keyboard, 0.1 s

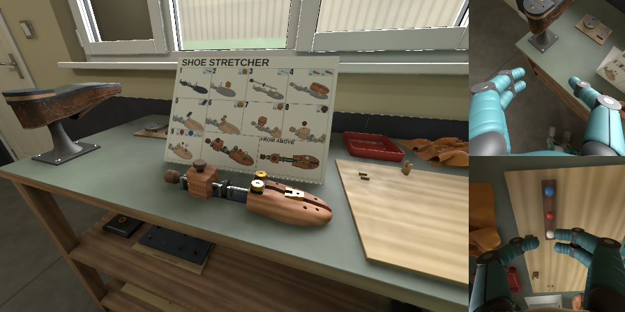R 597 149 264, -1 100 -1, -32 -1 -95, 20, tips 0 -20 129, 12 18 131, -12 18 131. L -395 -5 263, -23 79 58, 93 0 37, 69, tips 0 44 145, 12 -43 147, -12 -43 147. Base. Head -7 28. Camera 254, 0 46 89, 100 0 0

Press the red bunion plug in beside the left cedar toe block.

R> d2 f15 s3
